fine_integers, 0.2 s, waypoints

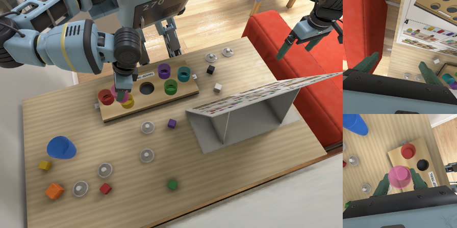R 381 -323 146, -11 -33 -94, -95 31 0, 54. L 561 277 192, 0 -1 -100, -15 -99 1, 110. Base. Camera 784 -329 732, -37 19 -91, 48 88 -1
38147,-32260,14637,16690,-23021,2951,5424,56121,27658,19223,31246,-2383,-37,11000,0,0,0

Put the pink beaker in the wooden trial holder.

32967,-30976,14435,14741,-24080,2571,4445,56131,27657,19274,31246,-2386,-34,11000,-1,1,0
